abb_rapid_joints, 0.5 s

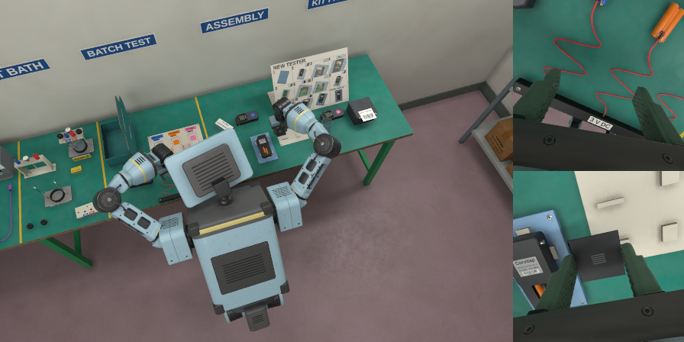R joints 7 134 31 94 125 -78 24, 542 -378 77, 1 0 -100, 0 -100 0, 49. L joints 2 139 54 117 -57 78 75, 461 208 84, 3 1 -100, 27 -96 0, 80. Torso joints 203. Base. Camera -466 37 1733, 44 -12 -89, -29 -96 -1
T_ROB_R: MoveAbsJ [6.7,133.6,30.7,94.5,125.1,-78.2,24.5], vmax, fine, tool0;
T_ROB_R: g_MoveTo 49.2;
T_ROB_L: MoveAbsJ [1.6,138.5,54.3,116.8,-57.1,77.9,75.4], vmax, fine, tool0;
T_ROB_L: g_MoveTo 80.0;
Set_torso [202.7];
Set_base [0.0,0.0,0.0];

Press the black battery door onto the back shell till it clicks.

T_ROB_R: MoveAbsJ [8.9,135.4,36.3,112.5,125.0,-74.0,43.1], vmax, fine, tool0;
T_ROB_R: g_MoveTo 46.6;
T_ROB_L: MoveAbsJ [1.5,138.6,54.3,116.8,-57.1,77.8,75.4], vmax, fine, tool0;
Set_base [-0.1,0.0,0.0];
